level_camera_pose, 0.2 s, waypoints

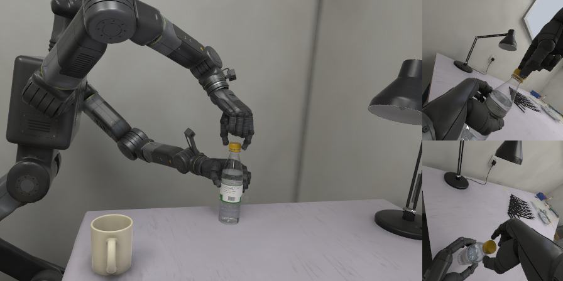R 74 188 890, -1 100 0, 79 1 -61, 26, tips 15 19 124, 15 76 126, 6 43 74, -10 40 67, -21 39 59. L 74 296 895, 16 20 -97, -97 21 -12, 52, tips 16 -13 124, 22 -81 125, 4 -77 126, -12 -74 121, -27 -75 109. Camera 407, 1 21 98, 100 -6 0
R519547473499600500579501439026t500500500i500500500m500500500r500500500l500500500 L519574474516520403403521488052t500500500i500500500m500500500r500500500l500500500

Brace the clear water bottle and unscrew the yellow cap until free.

R519547473499600500579501439024t500501500i500498500m499500500 L519575474516521403403521488036t501466492i498520497m500513497r501502500
